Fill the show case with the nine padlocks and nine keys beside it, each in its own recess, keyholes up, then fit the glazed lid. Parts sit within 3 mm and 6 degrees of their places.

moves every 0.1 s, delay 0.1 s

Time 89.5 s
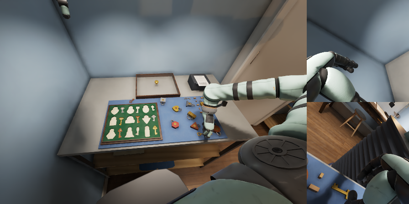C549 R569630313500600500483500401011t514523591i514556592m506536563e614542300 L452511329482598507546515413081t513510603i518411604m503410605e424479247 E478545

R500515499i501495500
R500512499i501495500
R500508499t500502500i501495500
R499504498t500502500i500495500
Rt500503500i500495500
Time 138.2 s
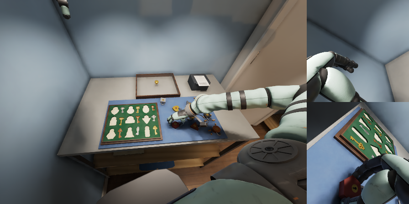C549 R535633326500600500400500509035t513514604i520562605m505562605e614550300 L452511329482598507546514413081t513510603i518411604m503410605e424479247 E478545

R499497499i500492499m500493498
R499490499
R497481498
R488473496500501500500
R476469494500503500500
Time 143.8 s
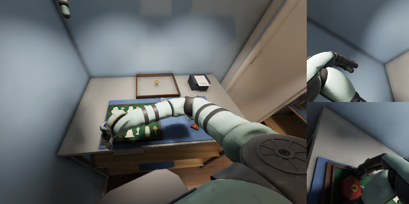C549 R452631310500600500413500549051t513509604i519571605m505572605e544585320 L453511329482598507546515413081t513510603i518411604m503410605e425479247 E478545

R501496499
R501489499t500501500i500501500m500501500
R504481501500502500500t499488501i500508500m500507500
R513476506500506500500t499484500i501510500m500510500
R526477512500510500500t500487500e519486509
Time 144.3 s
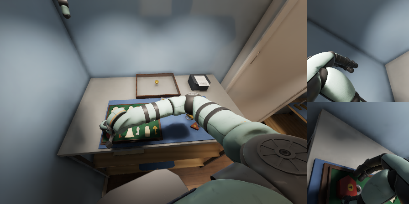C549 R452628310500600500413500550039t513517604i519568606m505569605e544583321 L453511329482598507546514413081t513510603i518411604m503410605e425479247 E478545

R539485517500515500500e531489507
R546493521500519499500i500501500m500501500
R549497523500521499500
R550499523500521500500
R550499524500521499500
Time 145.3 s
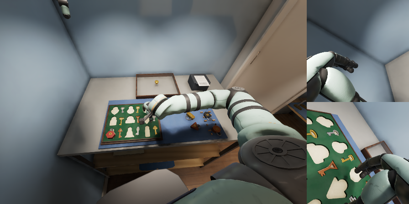C549 R500620333499600500465500594063t513501605i520577606m505577605e584574319 L453511329482598507546515413081t513510603i518411604m503410605e425479247 E478545

R549499523500521499500e530483488
R549499523500521499500e528483487
R548499523501520499500
R545499521501519499500
R538501518500516500500
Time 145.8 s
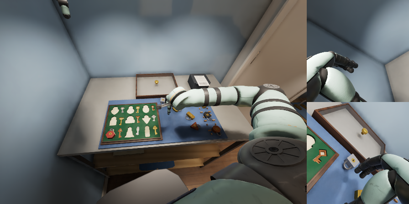C549 R528620346500600500503500600063t513501605i520577606m505577605e600564312 L452511329482598507546515413081t513510603i518411604m503410605e424479247 E478545

R529503513500512500500
R519505508500508499500
R510505504500505499500
R503503501
R500500499
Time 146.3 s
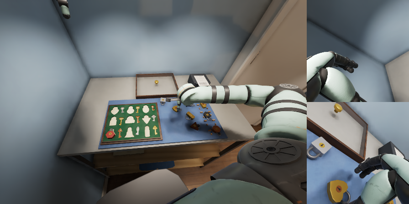C549 R542623353500600499524501597063t513501605i520577606m505577605e606561308 L452511329482598507546515413081t513510603i518411604m503410605e424479247 E478545

hold
hold
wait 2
R498497499
hold
hold
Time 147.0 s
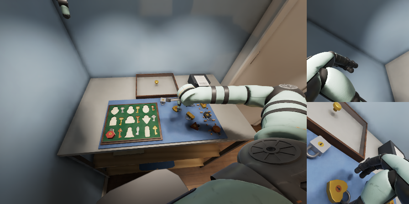C549 R542623354500600500524500597063t513501605i520577606m505577605e606561308 L452511329482598507546515413081t513510603i518411604m503410605e424479247 E478545

hold
R499506499501499500500t500504500i500497500m500495500
R499513500i500496500
R499514501500499500500t500504500i500496500m500495500
R499514500500498500500t500504500i500496500m500495500
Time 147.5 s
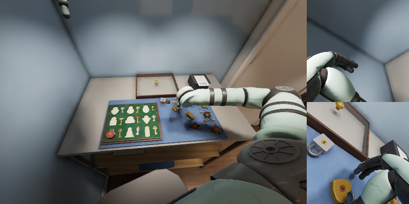C549 R542627354500600500523500597057t513505605i520574606m505573605e605563308 L452511329482598507546515413081t513510603i518411604m503410605e424479247 E478545

R499512499t500504500i500496500m500495500
R499509499t500504500i500496500m500495500
R499505499t500504500i500496500m500495500
R500502499t500504500i500495500m500495500
R500500499t500504500i500495500m500495500
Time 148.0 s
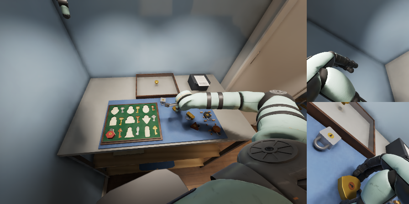C549 R541633354500600500521500598046t513509605i520569606m505567605e604567308 L452511329482598507546515413081t513510603i518411604m503410605e424479247 E478545

Rt500504500i500495500m500501500
Rt500504500i500494500
Rt499500500i500499500m500499500
Rt500505499i499497499m500496499
Rt500508499i499496499m500495499
Rt501509499m500495499
Rt501509499i500495499
Rt501510498i500494499m500494499
hold
Rt501511498
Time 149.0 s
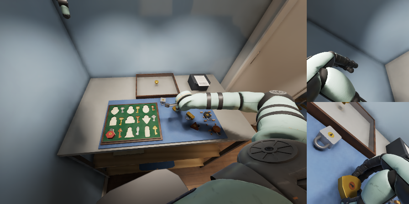C549 R542633354500600500521500598038t513513604i521563605m505564605e604567308 L452511329482598507546515413081t513510603i518411604m503410605e424479247 E478545

hold
Ri499494499
Rt501512499
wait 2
Rm500494499
Rt501513498
R499491499
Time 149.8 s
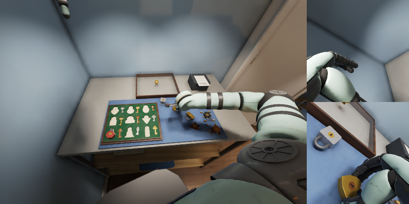C549 R542633354500600500521500598037t513514605i521563605m505564605e604567308 L452511329482598507546515413081t513510603i518411604m503410605e424479247 E478545

R499483498i499493499
R495475498500497500500m500493498
R488470498500493500500t501514498
R476475497500487500500
R464484496500480500500e487499511
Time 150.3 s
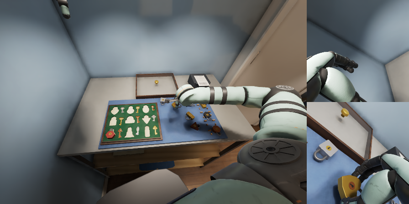C549 R538623354500600500514500599037t513514605i521563605m505563605e605562308 L452511329482598507546515413081t513510603i518411604m503410605e424479247 E478545

R458492496500476500500
R457496496500475500500
R456498495500475500500
R456498495500475500500
R456499495500475501500
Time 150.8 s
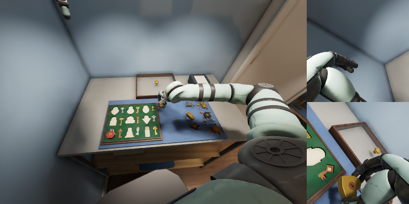C549 R517620353501600500474500596037t513514605i521563605m505563605e596566315 L452511329482598507546514413081t513510603i518411604m503410605e424479247 E478545

R456498495500475501500
R456498496500475501500
R456498496500475501500
R456498495500475501500
R456498495500474501500
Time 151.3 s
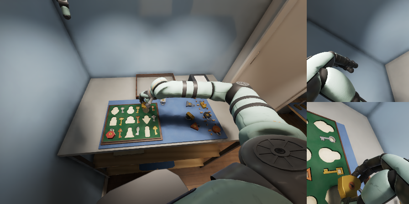C549 R491621351501600500429501570037t513514605i521563605m505563605e582570321 L452511329482598507546515413081t513510603i518411604m503410605e425479247 E478545

R456499495501474500500
R456498495501475501500
R456498496500475501500
R456498496500475500500
R456499496500476500500
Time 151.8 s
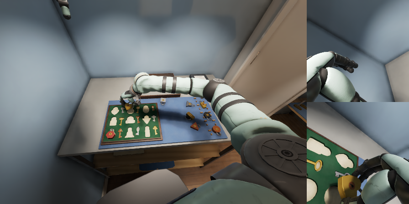C549 R470621349501600500406501533037t513514605i521563605m505563605e563570326 L453511329482598507546515413081t513510603i518411604m503410605e425479247 E478545

R459501496500477501500
R466507496500481501500
R474513496500485501500
R485514497501491501500
R494513498
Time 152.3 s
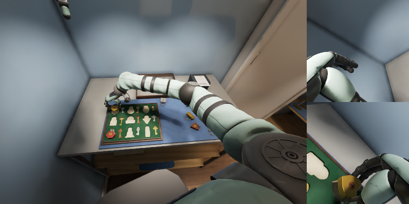C549 R450624348501600499400500494037t513514605i521563605m505563605e540573325 L453511329482598507546514413081t513510603i518411604m503410605e425479247 E478545

R499508499501499500500
hold
hold
R501498499
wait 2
R501498499
R502498499
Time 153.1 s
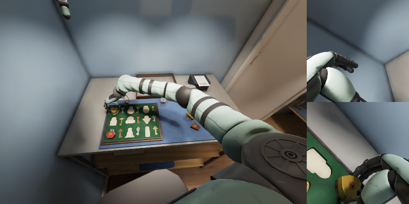C549 R448629348500600500400500491037t513514605i521563605m505563605e537576323 L453511329482598507546514413081t513510603i518411604m503410605e425479247 E478545

Rt502514497i498493499
hold
hold
R500500498
R500503498500499500500
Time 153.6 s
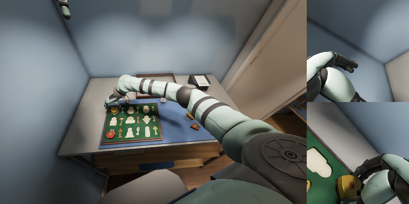C549 R448629348500600500400500491037t514514604i520563605m505563605e538576323 L453511329482598507546514413081t513510603i518411604m503410605e425479247 E478545

R500505499
R500504499
R500501499
hold
hold
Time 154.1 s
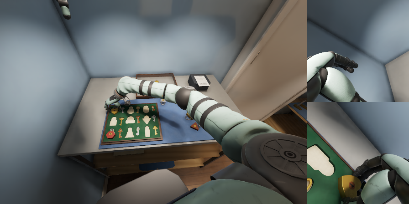C549 R448631348500600500400500490037t514514604i520563605m505563605e537577323 L453511329482598507546515413081t513510603i518411604m503410605e425479247 E478545

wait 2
Rt500514498
R500500499t500507499i500496499m500497499
Rt501500500i500499500m500499500
Rt500499500i500501500m500501500
Rt500499500i500502500m500502500
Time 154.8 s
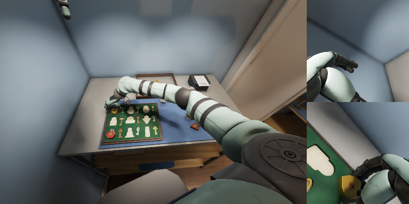C549 R448631348500600500400500490039t514512604i520563605m505563605e537577323 L453511329482598507546515413081t513510603i518411604m503410605e425479247 E478545

Rt500499500i500503500m500503500
Rt500498500i500504500m500504500
Rt499494500i500509500m500508500
Rt499494500i500510500m500509500
Rt499494500i500509500
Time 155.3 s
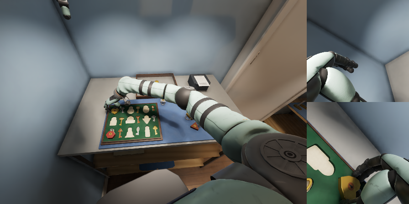C549 R448631348500600500400500490049t514508604i520569605m505569605e537577323 L453511329482598507546515413081t513510603i518411604m503410605e425479247 E478545

Rt499499500i500506500m501505501
Rt499501500i500506500
Rt500502500
R499500498t500502500
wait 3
Rm500502501
hold
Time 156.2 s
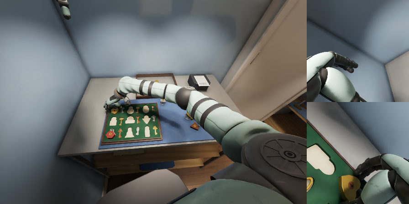C549 R448631348500600500400500490053t513507604i520572605m505572605e537577323 L452511329482598507546515413081t513510603i518411604m503410605e424479247 E478545

hold
R499499498
R499492498
R500484499
R509478500500504500500i500499500m500499500
R520476501500509500500i500496500m500498499
R532481503500515500500
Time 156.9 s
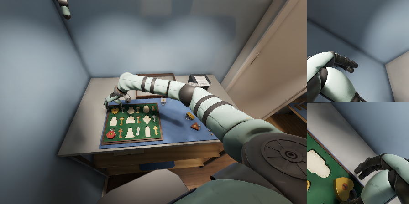C549 R451624348500600501400500495055t513507604i520575605m505574606e541574324 L453511329482598507546514413081t513510603i518411604m503410605e425479247 E478545

R542489504499520500500
R547495505499522500500i500499500m500499500
R547498506499523500500
R547499505499523500500
R547499505500523500500
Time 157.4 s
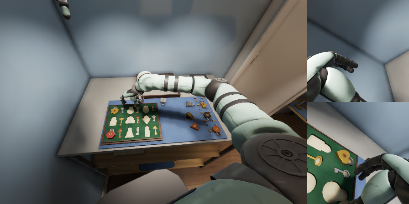C549 R474620351500600500406500533052t513507604i520572605m505572605e565570326 L453511329482598507546514413081t513510603i518411604m503410605e424479247 E478545

R547499505500523499500
R547499505500522499500
R547499506500522499500
R546499506499523499500
R546499505499523500500e529489487
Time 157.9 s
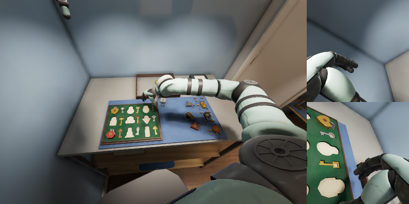C549 R500620355500600500429500570052t513507604i520572605m505571605e587567320 L453511329482598507546514413081t513510603i518411604m503410605e424479247 E478545

R547499505500523500500
R546498505500523499500
R546498506500523499500
R547499506500523499500
R547499505500523499500
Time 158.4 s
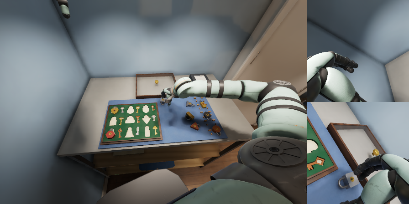C549 R526620358499600500465500594052t513507604i520572605m505571605e602560311 L452510329482598507546514413081t513510603i518411604m503410605e424479247 E478545

R546498505500523499500
R546498505500523499500
R545499505500522499500
R543500505500522500500
R538501505500519500500
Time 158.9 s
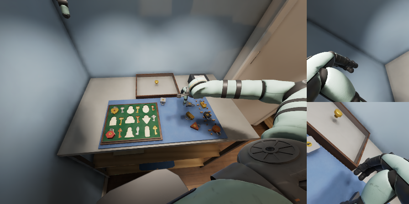C549 R552620361500600500508500600052t513507604i520572605m505571605e611552303 L452510329482598507546514413081t513510603i518411604m503410605e424479247 E478545

R530502503500515499500
R520504502500510499500
R511505501500506499500
R505503499
hold
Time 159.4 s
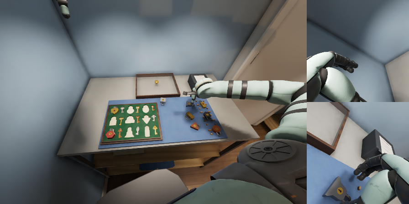C549 R564623363500600500529500596052t513507604i520572605m505571605e614550300 L452510329482598507546514413081t513510603i518411604m503410605e424479247 E478545

hold
R499498499
hold
hold
R499498499
R498498499
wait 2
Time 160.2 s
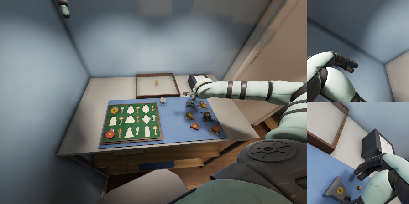C549 R564623363500600500529500596052t513507604i520572605m505571605e614550300 L452510329482598507546515413081t513510603i518411604m503410605e424479247 E478545

hold
R499505499t500505500i500495500m500495500
R499512500500499500500
R499514500500498500500t500505500i500495500m500495500
R500514500t500504500i500495500m500495500
R500512499t500504500i500495500m500495500
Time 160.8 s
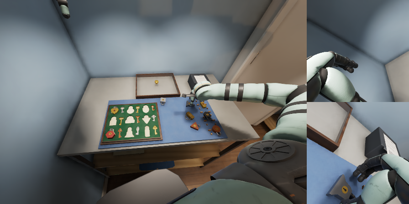C549 R564628364500600500528500596043t513511604i520567605m505567605e613554301 L452510329482598507546515413081t513510603i518411604m503410605e424479247 E478545

R499509498t500504500i500495500m500495500
R499505499t500504500i500495500m500495500e498502502
R499502499t500504500i500495500m500495500
Rt500504500i500496500m500495500
R500499498t500504500i500501500m500495500
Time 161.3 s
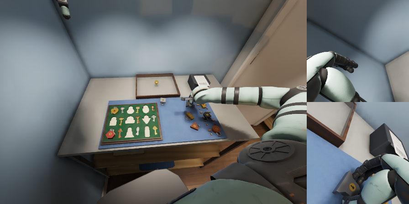C549 R564633364500600500527500596031t513516605i520560605m505560605e612557301 L452511329482598507546515413081t513510603i518411604m503410605e424479247 E478545

Rt500504500i500501500m500495500
Rt500501500i500499500m500499500
Rt500505499i500496500m500497499
Rt500509498i499494499m500495498
Rt500510498
Rt500511498i499494499m500493498
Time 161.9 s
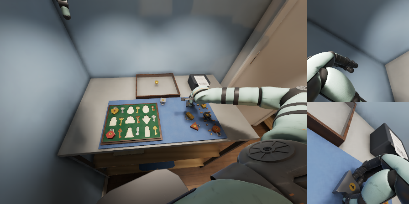C549 R564634364500600500527500596024t513520605i520558605m505556606e612557301 L452511329482598507546515413081t513510603i518411604m503410605e424479247 E478545

R499497499
R499490499
R499482498501499500500t501512497m499493497
R494474495500496500500
R486469491500492500500t501513496i500494498
R474475485500485500500t501514496i500493498m500493497
